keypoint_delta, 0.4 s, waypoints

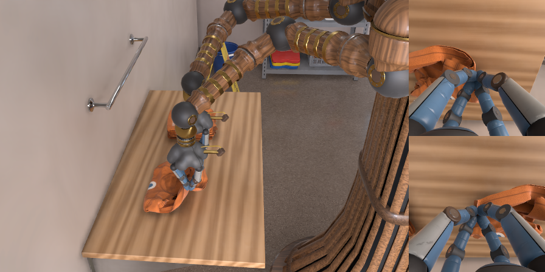R -57 954 1272, 0 100 -2, -76 -1 -65, 3, tips 0 -10 180, 14 0 180, 0 12 180, -11 0 181. L -79 953 1074, 0 100 1, 65 1 -76, 2, tips 0 8 181, 10 0 179, 0 -14 178, -7 -3 182. Base. Camera 1080, -2 57 82, 100 3 0

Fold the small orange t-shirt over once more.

R491488499495500499501500505t500528481i463500473m500464473r540501470 L492488500497500504503500496t500471480i465500474m500532478r543503470 B501500500
